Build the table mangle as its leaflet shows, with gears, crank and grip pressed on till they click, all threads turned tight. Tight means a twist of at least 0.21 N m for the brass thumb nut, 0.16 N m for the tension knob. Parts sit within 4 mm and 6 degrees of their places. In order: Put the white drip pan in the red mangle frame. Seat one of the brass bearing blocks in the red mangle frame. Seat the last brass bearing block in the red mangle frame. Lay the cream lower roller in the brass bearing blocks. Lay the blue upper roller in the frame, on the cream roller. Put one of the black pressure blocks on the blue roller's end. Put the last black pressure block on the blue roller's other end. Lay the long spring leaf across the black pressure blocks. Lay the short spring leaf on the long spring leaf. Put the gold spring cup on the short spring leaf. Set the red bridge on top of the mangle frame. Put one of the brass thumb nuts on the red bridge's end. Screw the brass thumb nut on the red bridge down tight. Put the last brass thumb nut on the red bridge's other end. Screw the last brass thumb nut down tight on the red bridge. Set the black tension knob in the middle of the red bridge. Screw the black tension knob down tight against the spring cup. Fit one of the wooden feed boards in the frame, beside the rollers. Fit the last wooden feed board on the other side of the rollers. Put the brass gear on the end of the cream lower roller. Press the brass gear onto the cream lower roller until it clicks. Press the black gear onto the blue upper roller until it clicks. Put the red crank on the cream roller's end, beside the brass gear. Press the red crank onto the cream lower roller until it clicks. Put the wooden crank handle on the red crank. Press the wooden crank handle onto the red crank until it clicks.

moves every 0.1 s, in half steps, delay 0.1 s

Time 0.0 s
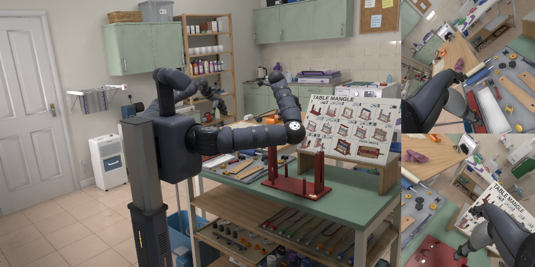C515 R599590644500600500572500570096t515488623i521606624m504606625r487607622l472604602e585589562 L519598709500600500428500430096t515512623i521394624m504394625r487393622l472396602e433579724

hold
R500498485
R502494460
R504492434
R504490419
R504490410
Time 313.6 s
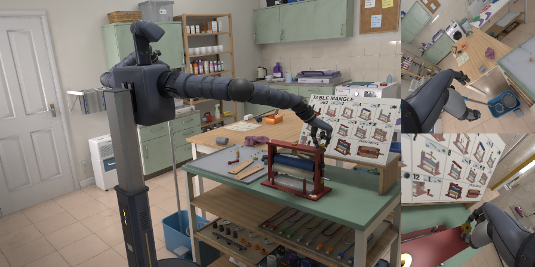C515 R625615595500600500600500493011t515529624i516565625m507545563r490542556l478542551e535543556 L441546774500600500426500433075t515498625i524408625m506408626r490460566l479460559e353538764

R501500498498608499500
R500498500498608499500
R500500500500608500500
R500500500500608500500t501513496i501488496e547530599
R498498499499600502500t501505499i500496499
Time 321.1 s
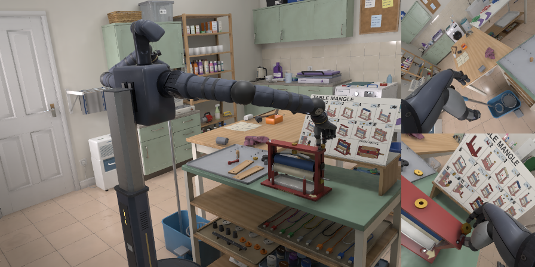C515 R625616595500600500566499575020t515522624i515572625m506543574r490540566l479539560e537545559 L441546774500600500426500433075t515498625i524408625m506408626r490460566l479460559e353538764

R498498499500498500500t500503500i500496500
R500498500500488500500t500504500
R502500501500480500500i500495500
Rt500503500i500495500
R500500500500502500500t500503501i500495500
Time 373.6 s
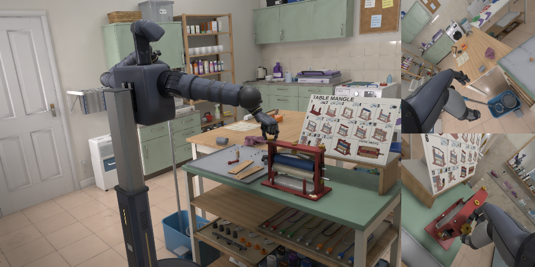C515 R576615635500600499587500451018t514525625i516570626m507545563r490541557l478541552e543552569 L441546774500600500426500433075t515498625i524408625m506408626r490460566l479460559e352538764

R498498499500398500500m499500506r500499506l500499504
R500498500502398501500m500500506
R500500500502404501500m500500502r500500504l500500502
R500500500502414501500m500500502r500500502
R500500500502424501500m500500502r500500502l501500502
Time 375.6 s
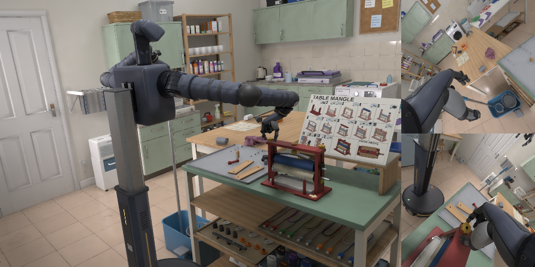C515 R576615635500600501418500557021t515521625i516572626m506544574r490540566l478540559e544551571 L441546774500600500426500433075t515498625i524408625m506408626r490460566l479460559e352538764

R501500498
hold
hold
hold
R500500500498490499500t500506500i500495500
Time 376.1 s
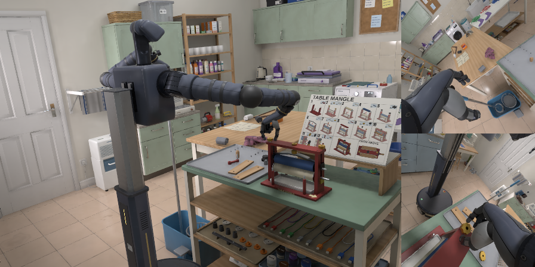C515 R576615635500600500410500545021t515521625i516572626m506544574r490540566l478540559e546552574 L441546774500600500426500433075t515498625i524408625m506408626r490460566l479460559e353538764

R500500500498484499500
Ri500495500
R500500500500508500500t500505500i500494500
R498500499501546498500t500505500
R498500499501582498500t500503499i500496499
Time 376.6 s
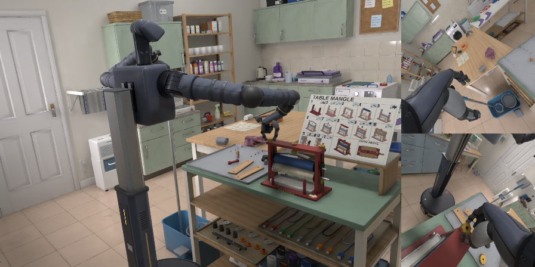C515 R576615635500600499409500541013t515527625i516567626m506544574r490540566l478540559e547552575 L441546774500600500426500433075t515498625i524408625m506408626r490460566l479460559e353538764

R499500497500598500500t501510497i501490497m500500498r500500498l501500499
R499500497502602501500t503517495i502484495m500500497r500500497l501500497
R501500498501604498500t503519494i502482494m500500497
R500500500501600498500i503481493m500500497r500500497l501500497
R498498499503586499500m500500497r500500497
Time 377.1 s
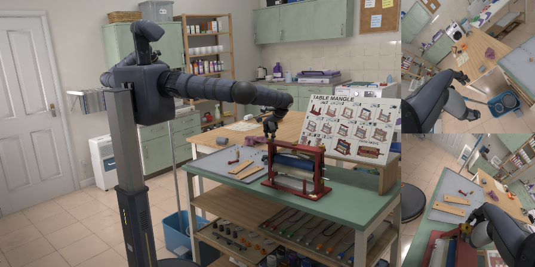C515 R576615635500600499471501596010t514529624i515566626m506544571r490540563l479540557e536544558 L441546774500600500426500433075t515498625i524408625m506408626r490460566l479460559e353538764

R499500497503574499500i503481494m500500497l500500498
R501500498500566500500t504519494m500500497r500500497l500500498
R500498500500562500500
R498500499501558498500t504518495m500500497r500501497l500501498
R498500499501558498500
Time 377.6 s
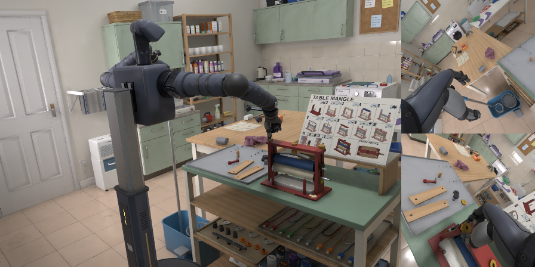C515 R576615635500600499538501592010t515529624i516566626m506544567r490540559l479540554e530537551 L441546774500600500426500433075t515498625i524408625m506408626r490460566l479460559e353538764

R498500499500558500500m500500497l500501498
R500500500500562500500m500501498r499501499
R500500500500568500500
R500498500501574498500
R500500500498586499500r500501499l500501499
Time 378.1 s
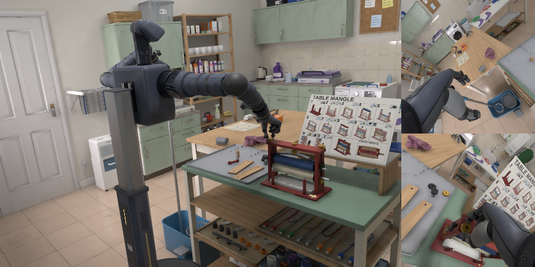C515 R576615635500600500582501558011t515529624i516566626m506545563r490541557l478541552e530537551 L441546774500600500426500433075t515498625i524408625m506408626r490460566l479460559e353538764

R502500501498596499500
R502498501500602500500e550550561
R501498503500604500500t501512497i501488497
R501498503498604499500t500503499i500497499
R500500500498590499500t501500500i500502500
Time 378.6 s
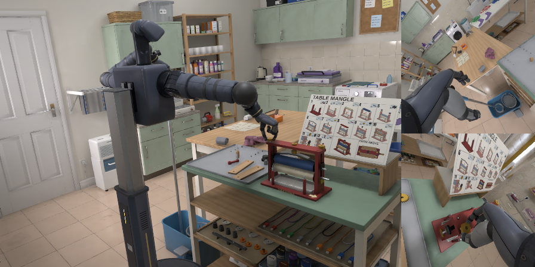C515 R576615635500600501597500474012t515528625i516565626m506545563r490542556l478542551e540548563 L441546774500600500426500433075t515498625i524408625m506408626r490460566l479460559e353538764

R500500500497554501500t501499500i500503500
R500498500497510501500t502498500i501504500
R498500499497456501500t501495500i500505500m500500501r500499501l500499501
R499502497499416502500m500499505r500499504l500500503
R500500496499402502500i499502500m500498507l500499504
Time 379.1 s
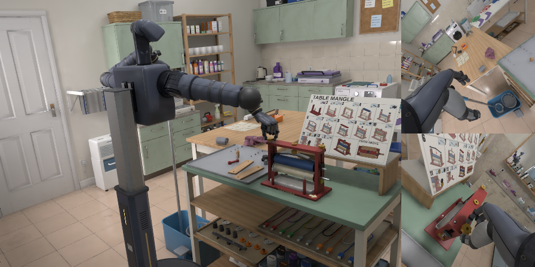C515 R576615636500600500585500448018t515524625i516570626m506545563r490542556l478542551e543553570 L441546774500600500426500433075t515498625i524408625m506408626r490460566l479460559e352538764

R499498497500398500500m500499507r500499507l501498506
R498500499500398500500m500500506
R497500501500402500500r500500504l500500502
R498500499501412503500r500500502l500500502
R501500498501422503500m500500501r500500502
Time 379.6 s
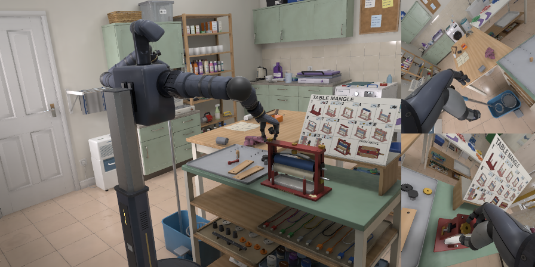C515 R576615635500600499593500536021t515521625i515572626m507543573r490540564l478540558e532540553 L441546774500600500426500433075t515498625i524408625m506408626r490460566l479460559e352538764

R501500498502430501500
R500498500502436501500
R503498499502442501500
R502500501502444501500
R502500501502442501500
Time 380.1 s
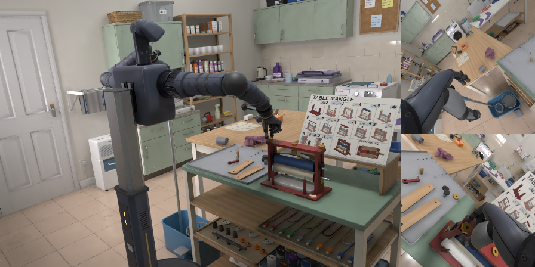C515 R576615635500600499553501585021t515521625i515572626m507543574r490540566l478539559e529536550 L441546774500600500426500433075t515498625i524408625m506408626r490460566l479460559e352538764

R500500500500440500500
R499498502500438500500
R499498502502430501500
R500500500502414501500
R500500500500402500500e542540549
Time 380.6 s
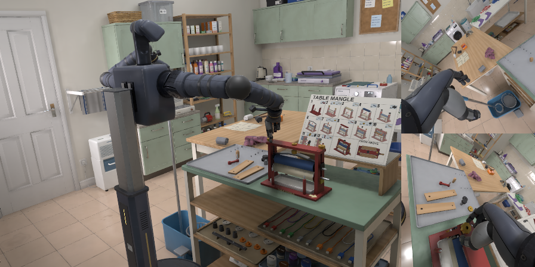C515 R576615635500600499499501600021t515521625i515572626m507543574r490540566l478540559e533540554 L441546774500600500426500433075t515498625i524408625m506408626r490460566l479460559e352538764

R501500503500398500500
R501500503500398500500
R498502499497400501500
R500500500497422501500e534520563
R500500500497460501500
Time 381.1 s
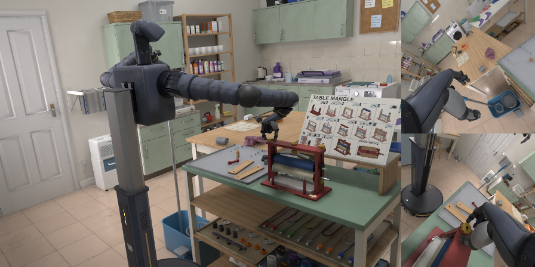C515 R576615635500600501420500559021t515521625i515572626m507543574r490540566l478540559e544551570 L441546774500600500426500433075t515498625i524408625m506408626r490460566l479460559e352538764

hold
hold
hold
hold
R500500500500498500500t500505500i500495500
